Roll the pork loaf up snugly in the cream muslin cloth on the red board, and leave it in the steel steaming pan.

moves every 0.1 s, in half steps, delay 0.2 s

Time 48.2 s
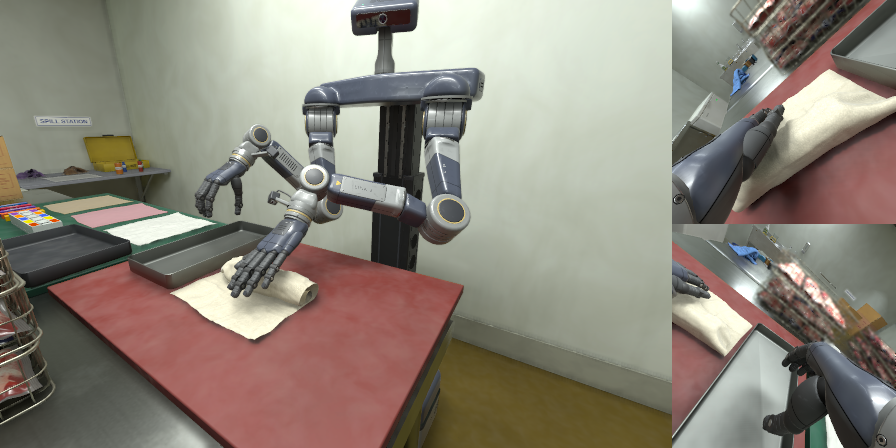C518 R425553446490598485444482419076t515501624i521592625m504592625r487592621l472594607e492563491 L469578393497599487556513582029t555396574i527357597m504347602r482356598l460377585e562550414

hold
hold
L499498502
L500498503499500502500
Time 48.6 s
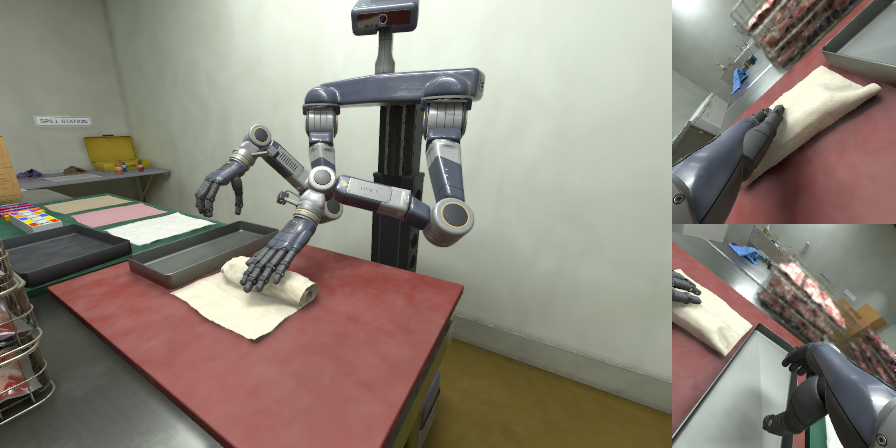C518 R425553446490598485444482419076t515501624i521592625m504592625r487592621l472594607e492563491 L472579398497599487556513582029t555396574i527357597m504347602r482356598l460377585e565552416

L502506504
L502516504497498500500
hold
L500504500
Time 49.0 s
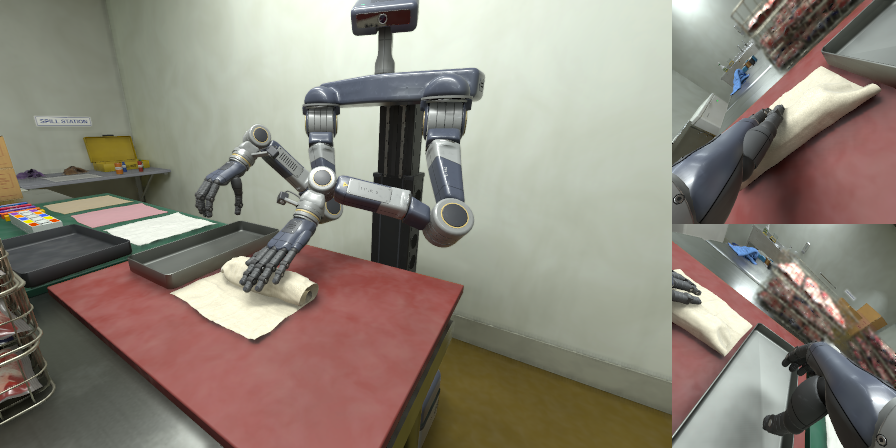C518 R425553446490598485444482419076t515501624i521592625m504592625r487592621l472594607e492563491 L472579398496599486556514582029t555396574i527357597m504347602r482356598l460377585e565552416

L498504496
L497506495
L492508488
L488508480t500501502
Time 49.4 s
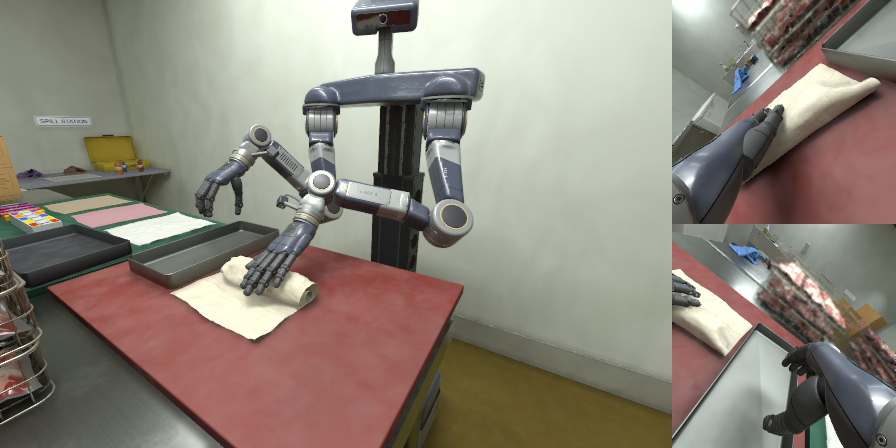C518 R425553446490598485444482419076t515501624i521592625m504592625r487592621l472594607e492563491 L471581398496599485555515582029t555396573i527357597m504347602r482356598l460377585e565553416

L483508473499500502500
L478510466497500500500
L476514460493500502500
L475518455488500505500t499501503
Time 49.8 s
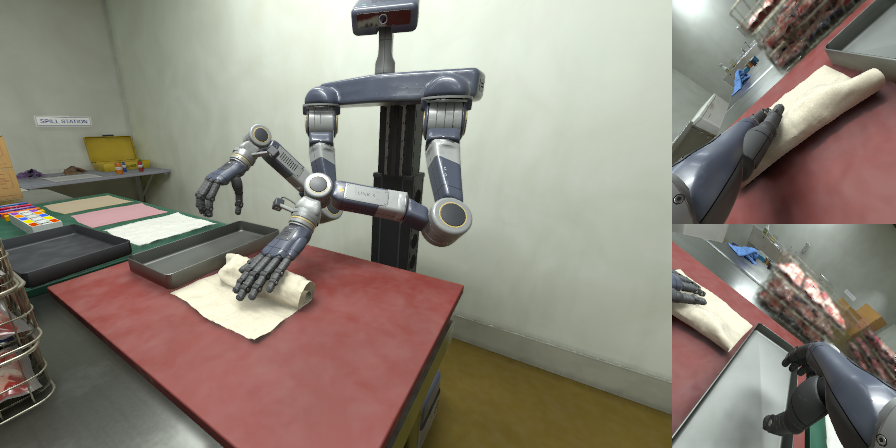C518 R425553446490598485444482419076t515501624i521592625m504592625r487592621l472594607e492563491 L468582393494599484555516582029t556396573i527357597m504347602r482356598l460377585e563552416

L475520458486500504500
L476518460489500504500
L476514460493500502500
L478516458
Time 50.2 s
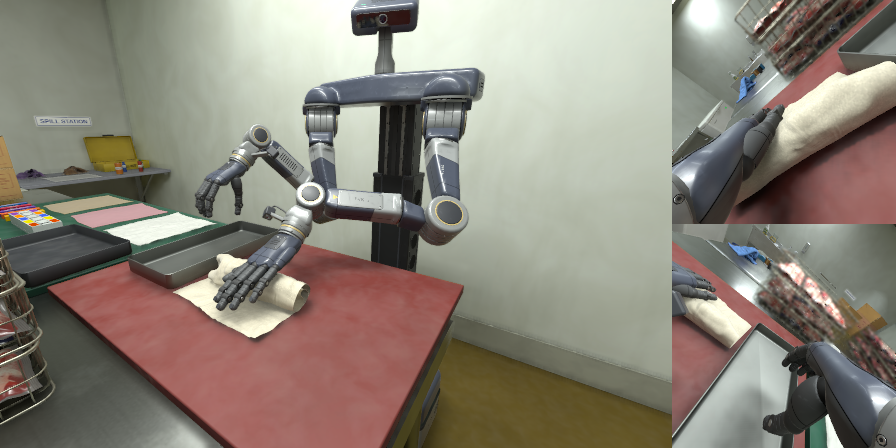C518 R425553446490598485444482419076t515501624i521592625m504592625r487592621l472594607e492563491 L462583384490597477554525580029t555396575i527357597m504347602r482356598l460377585e561550415

L478518458
L478516461t501500500
L477508462t501500499
L480508465
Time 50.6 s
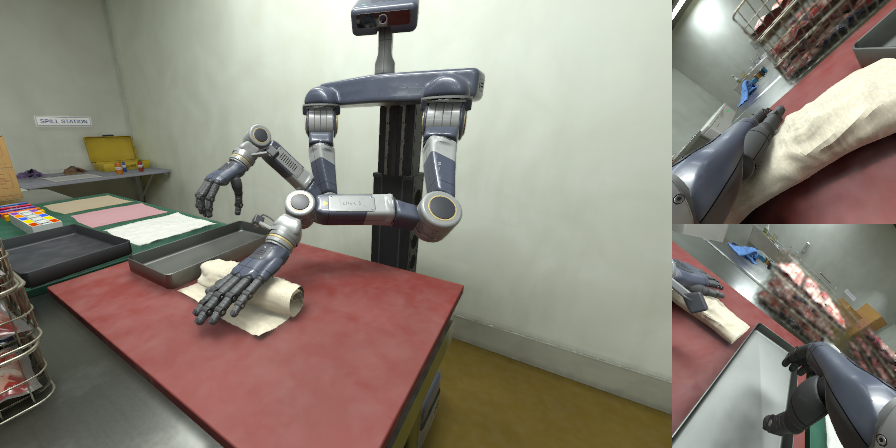C518 R425553446490598485444482419076t515501624i521592625m504592625r487592621l472594607e492563491 L457585375489596475554527580030t555397576i527357597m504347602r482356598l460377585e556547413

L486496476t501500499
L496482492t499499499
L508466509500500500500t500499499
L518456525501500498500
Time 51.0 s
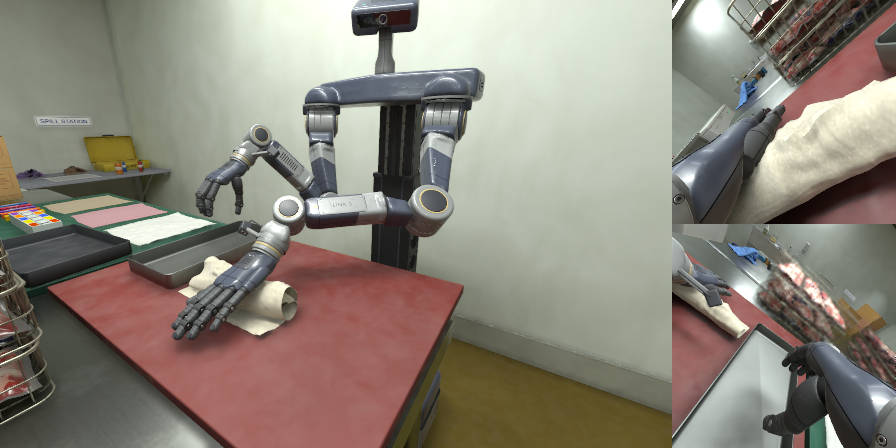C518 R425553446490598485444482419076t515501624i521592625m504592625r487592621l472594607e492563491 L452585368489596475554527580030t556397575i527357597m504347602r482356598l460377585e551544412

L531462547505500497500
L541474566509500495500t501501500
L546484572511500493500
L545488568511500493500t499500500
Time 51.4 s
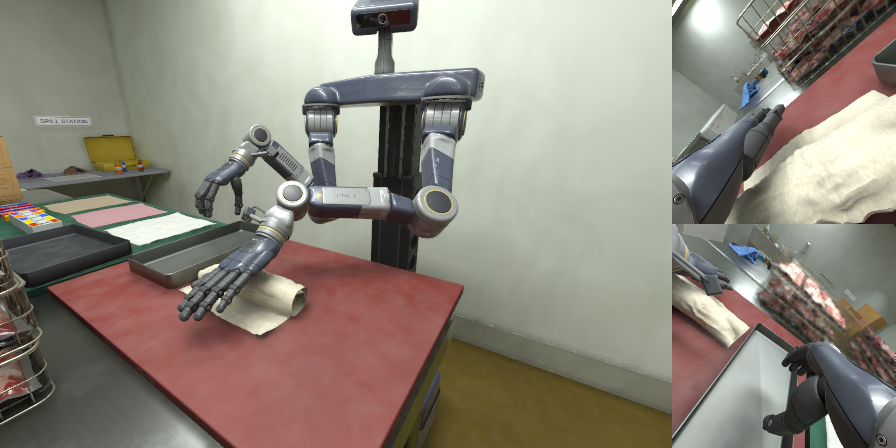C518 R425553446490598485444482419076t515501624i521592625m504592625r487592621l472594607e492563491 L456578373491597477554525580029t556396574i527357597m504347602r482356598l460377585e554544411

L535492555508500494500
L525496539507500495500
L513498522
hold
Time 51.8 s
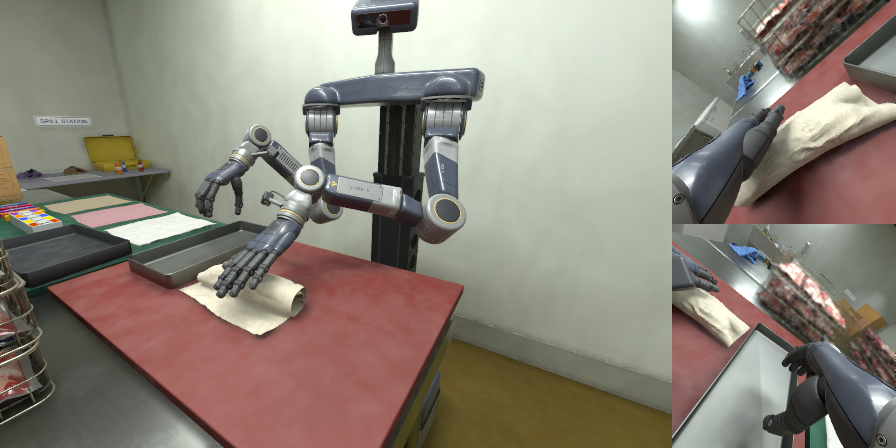C518 R425553446490598485444482419076t515501624i521592625m504592625r487592621l472594607e492563491 L465575387494598483555517582029t556396574i527357597m504347602r482356598l460377585e559549414

L502500501501500498500
L502498501
hold
hold
